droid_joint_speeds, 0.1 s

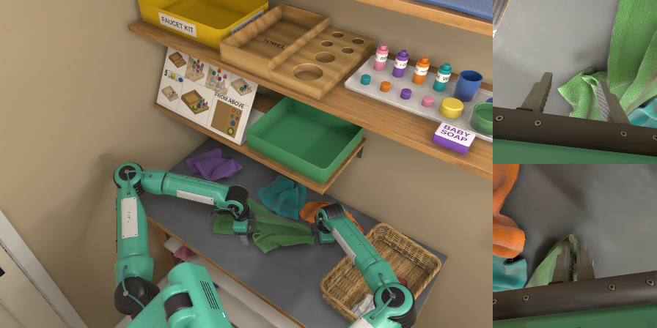R joints 104 19 -107 80 -73 66 -75, 681 -16 52, 11 22 -97, -72 -65 -23, 6. L joints 112 50 -106 118 -79 77 5, 517 194 87, 8 -10 -99, 87 49 2, 60. Torso joints 490. Base. Camera -155 -385 1362, 54 45 -71, 61 -79 -4

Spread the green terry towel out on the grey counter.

[0.05, 0.13, -0.08, 0.10, 0.24, -0.01, 0.10, 0.96, 0.00, -0.06, -0.02, -0.01, -0.08, -0.09, 0.63, 0.46, -0.001, 0.000, 0.000, 0.00]
